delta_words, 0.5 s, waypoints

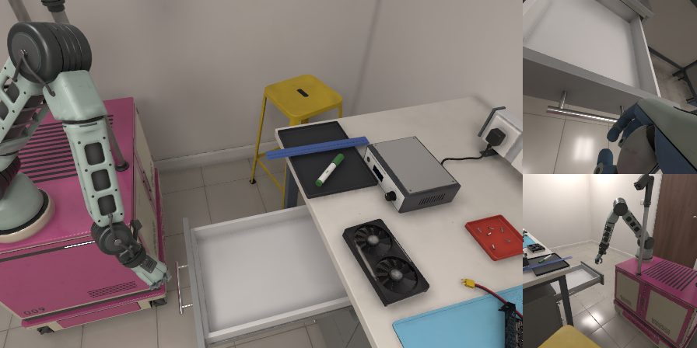R -302 883 458, -22 97 6, 93 23 -29, 5, tips 15 26 89, 15 51 91, 5 36 61, -8 34 55, -18 33 49. Camera 972, 0 71 70, 100 0 0

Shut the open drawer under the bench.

R left 10 down 75 near 5 tipaway 0t500500501i500501501m500500501r500500501l500500501
